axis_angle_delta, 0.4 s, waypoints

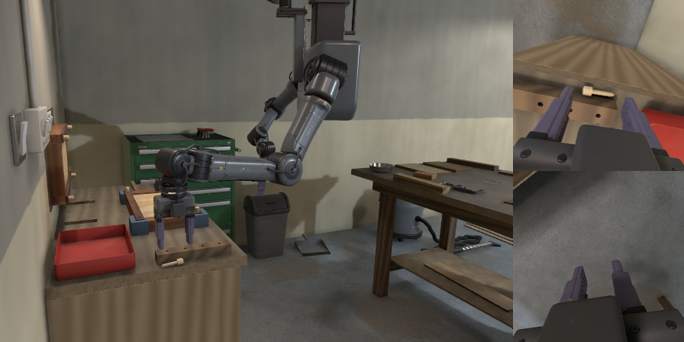R 227 -265 -1, 10 -3 -100, 4 -100 3, 35. L 478 553 76, 0 0 -100, 90 43 0, 66. Base. Camera 293 1509 458, -2 -98 -20, -100 2 2

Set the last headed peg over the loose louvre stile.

right position: 0.1 0.2 0.0; rotation: 0.99 -0.10 -0.05 0.1
left position: 0.0 0.3 0.1; rotation: 0.15 -0.99 0.04 0.2
base: 0.0 -0.4 -0.8
